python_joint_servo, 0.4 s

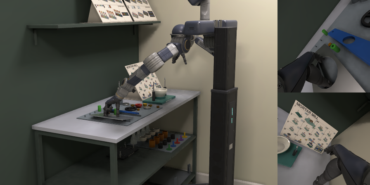R joints 83 61 -62 106 59 -85 8, 457 -396 276, 0 0 -100, 100 -1 0, 96, tips 15 -12 123, 21 106 124, 4 106 125, -13 107 122, -28 104 102. L joints 88 72 -124 88 33 -27 40, 433 449 26, -2 15 -99, -100 -5 1, 76, tips 15 -7 127, 23 -98 127, 7 -97 127, -10 -40 66, -22 -40 59. Torso joints 703. Base. Camera -1105 2174 644, 60 -78 -20, -79 -61 -1
right.servo_j([1.440, 1.059, -1.087, 1.851, 1.034, -1.481, 0.139])
right.gripper.move(0.096)
right.move_thumb(0.015, -0.012, 0.123)
right.move_index(0.021, 0.106, 0.124)
right.move_middle(0.004, 0.106, 0.125)
right.move_ring(-0.013, 0.107, 0.122)
right.move_little(-0.028, 0.104, 0.102)
left.servo_j([1.529, 1.258, -2.167, 1.540, 0.583, -0.478, 0.699])
left.gripper.move(0.076)
left.move_thumb(0.015, -0.007, 0.127)
left.move_index(0.023, -0.098, 0.127)
left.move_middle(0.007, -0.097, 0.127)
left.move_ring(-0.010, -0.040, 0.066)
left.move_little(-0.022, -0.040, 0.059)
torso.move(0.703)
base.move(0.000, 0.000, 0.000)

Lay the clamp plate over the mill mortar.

right.servo_j([1.441, 1.059, -1.086, 1.853, 1.035, -1.482, 0.139])
left.servo_j([1.544, 1.262, -2.176, 1.551, 0.582, -0.476, 0.695])
left.gripper.move(0.096)
left.move_thumb(0.016, 0.032, 0.113)
left.move_index(0.025, -0.115, 0.120)
left.move_middle(0.005, -0.124, 0.120)
left.move_little(-0.021, -0.040, 0.059)
